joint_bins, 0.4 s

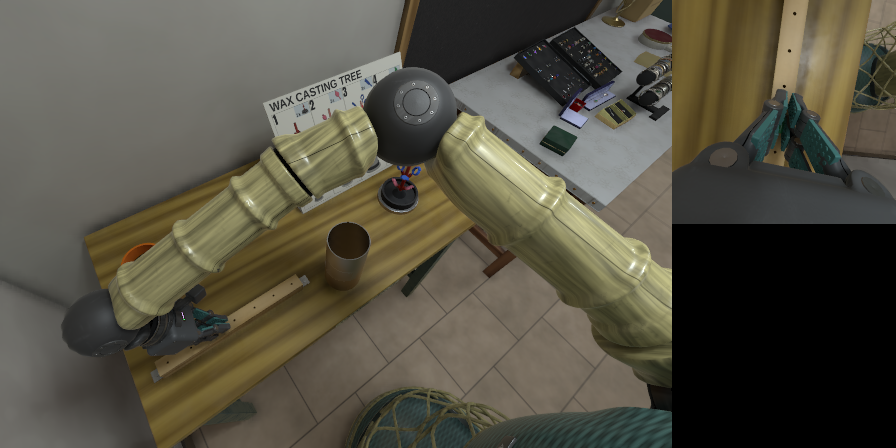R joints 108 -5 63 83 114 88 3, 665 199 61, -10 -36 -93, -96 26 0, 5. Torso joints 590. Base. Camera 414 147 707, 35 -40 -85, -69 -72 6

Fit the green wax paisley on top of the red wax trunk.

129 128 129 128 129 129 128 0 128 128 128 128
